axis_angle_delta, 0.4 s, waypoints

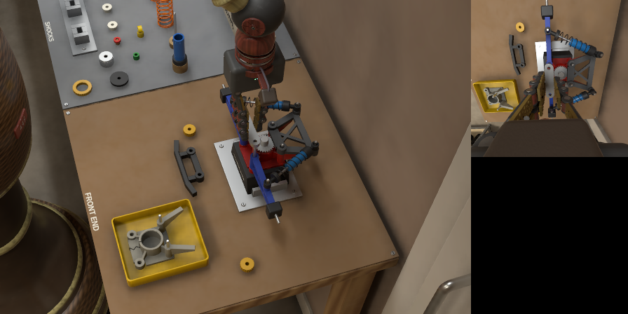R 663 -16 156, 0 0 -100, 90 44 0, 17. Camera 738 -822 1191, -7 57 -82, 99 15 2

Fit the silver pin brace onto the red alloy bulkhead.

position: -0.1 0.0 -1.0; rotation: -0.62 0.76 0.20 0.1; gripper: 0.9
